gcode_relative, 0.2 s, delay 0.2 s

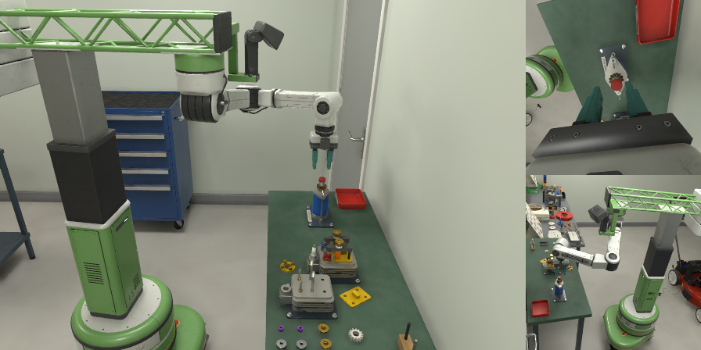R 695 224 220, -1 -1 -100, 99 15 -1, 42. Base. Camera 694 -1088 807, -15 89 -44, 99 16 0

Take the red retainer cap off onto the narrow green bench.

G91 G1 X3.6 Y-4.3 Z-14.5 A-0.2 B0.2 C-0.3 S41.6
